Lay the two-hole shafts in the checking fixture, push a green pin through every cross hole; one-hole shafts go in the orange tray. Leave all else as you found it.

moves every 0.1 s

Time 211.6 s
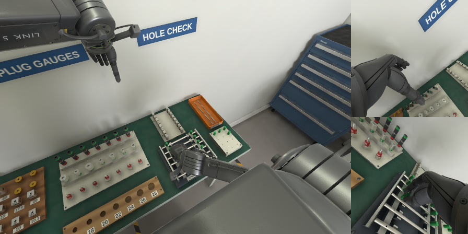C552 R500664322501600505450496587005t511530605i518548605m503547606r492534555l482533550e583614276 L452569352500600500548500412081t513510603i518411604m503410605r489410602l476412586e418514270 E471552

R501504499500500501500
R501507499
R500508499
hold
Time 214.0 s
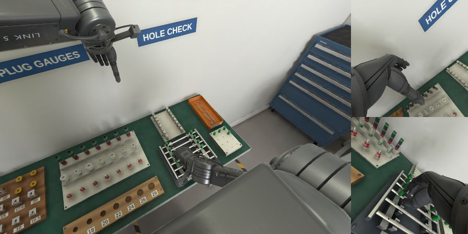C552 R503666321491599514451484586015t512525605i519553605m505553606r492534555l482533550e589612271 L452569352500600500548500412081t513510603i518411604m503410605r489410602l476412586e418514271 E471552

hold
hold
hold
hold
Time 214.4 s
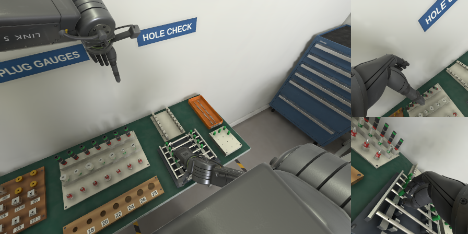C552 R503666321491599514451483586016t512525605i520553604m505553606r492534555l482533550e589612270 L452569352500600500548500412081t513510603i518411604m503410605r489410602l476412586e418514271 E471552

Ri501501502
R501508498
R501504498
R504499500
R507491503
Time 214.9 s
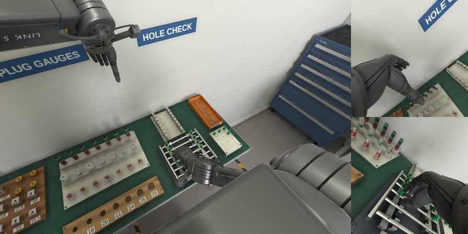C552 R503665321491599514451484586016t512525605i520553605m505553606r492534555l482533550e589612271 L452569352500600500548500412081t513510603i518411604m503410605r489410602l476412586e418514271 E471552

R517487510498500498500i500501501e516483516
R531486518e526473521
R544491525498500499500i499499500e533462524
R553496531498500499500i499499499e535456524
